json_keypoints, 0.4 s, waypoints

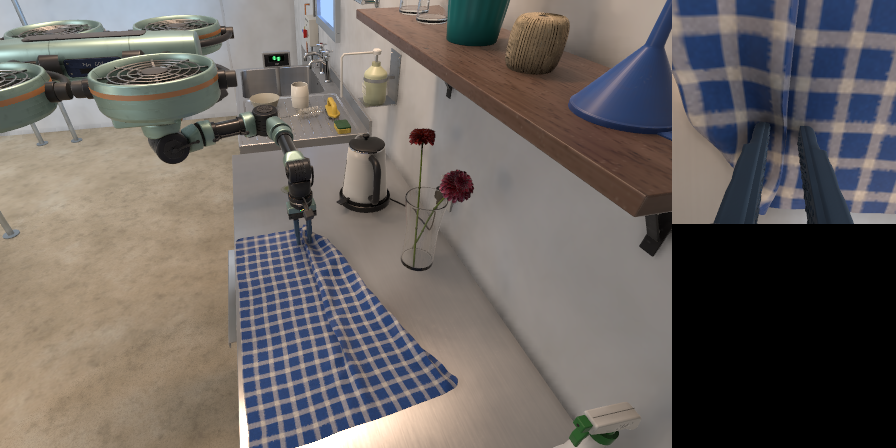R 410 -203 17, 1 0 -100, -100 -4 -1, 22. Camera 310 -1120 784, 17 77 -61, 98 -22 -1
{"arm": {"points": [408.9, -202.8, 136.6, 430.8, -201.8, 16.8, 388.6, -203.3, 16.5]}}

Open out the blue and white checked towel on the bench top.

{"arm": {"points": [411.8, -201.6, 135.0, 429.1, -201.6, 15.0, 394.8, -202.7, 15.0]}}
